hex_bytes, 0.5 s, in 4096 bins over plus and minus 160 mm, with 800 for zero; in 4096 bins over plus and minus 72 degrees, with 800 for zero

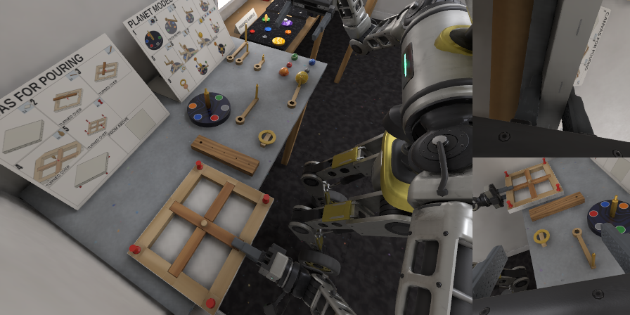R 166 341 663, -55 46 -70, -78 1 62, 110. L -12 590 122, -87 1 50, -1 -100 0, 22. Base. Camera 604, -2 84 54, 100 2 0

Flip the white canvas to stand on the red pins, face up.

800800800800800800000801BE983E805802930FF7800800800
